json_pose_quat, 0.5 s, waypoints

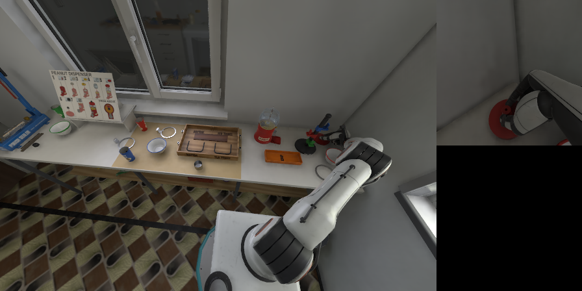R 779 -506 817, 55 38 -75, 57 -82 0, 9, tips 22 44 177, 22 87 178, 9 62 105, -14 57 94, -31 55 85. Base. Camera 17 162 1589, 61 7 -79, 11 -99 0
{"arm": {"position": [0.779, -0.506, 0.817], "rotation": [0.104, -0.892, -0.280, -0.341], "gripper": 0.009, "thumb": [0.022, 0.044, 0.177], "index": [0.022, 0.087, 0.178], "middle": [0.009, 0.062, 0.105], "ring": [-0.014, 0.057, 0.094], "little": [-0.031, 0.055, 0.085]}, "base": [0.000, 0.000, 0.000]}

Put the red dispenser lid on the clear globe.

{"arm": {"position": [0.779, -0.506, 0.820], "gripper": 0.000, "thumb": [0.023, 0.058, 0.173], "index": [0.024, 0.073, 0.174], "middle": [0.009, 0.062, 0.097], "ring": [-0.014, 0.057, 0.086], "little": [-0.029, 0.057, 0.078]}}
